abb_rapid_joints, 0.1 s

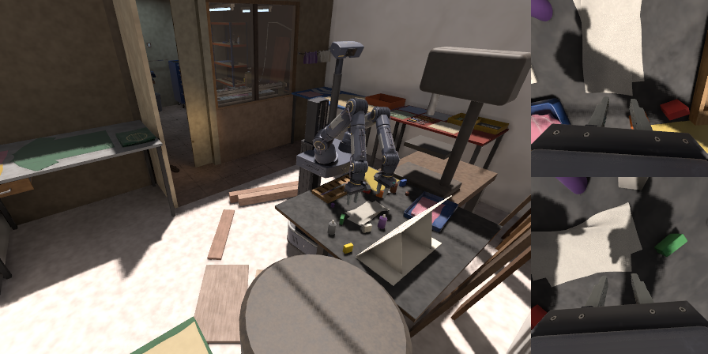R joints -13 40 -49 108 19 35 -25, 412 -362 877, 0 0 -100, -26 -97 0, 41. L joints -45 73 -11 62 -5 58 -62, 483 -166 877, 0 0 -100, -96 27 0, 36. Torso joints 545. Base. Camera 989 -1538 1759, -64 58 -51, 67 74 0
T_ROB_R: MoveAbsJ [-13.2,40.1,-48.6,107.6,18.7,35.2,-24.7], vmax, fine, tool0;
T_ROB_R: g_MoveTo 40.6;
T_ROB_L: MoveAbsJ [-45.1,73.4,-11.5,62.1,-4.6,57.9,-62.0], vmax, fine, tool0;
T_ROB_L: g_MoveTo 36.1;
Set_torso [545.2];
Set_base [0.0,0.0,0.0];

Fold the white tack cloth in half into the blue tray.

T_ROB_R: MoveAbsJ [-13.2,40.3,-48.6,107.6,18.8,35.2,-24.5], vmax, fine, tool0;
T_ROB_L: MoveAbsJ [-45.1,73.4,-11.5,62.0,-4.6,58.0,-62.0], vmax, fine, tool0;
Set_base [-0.1,-0.1,0.0];
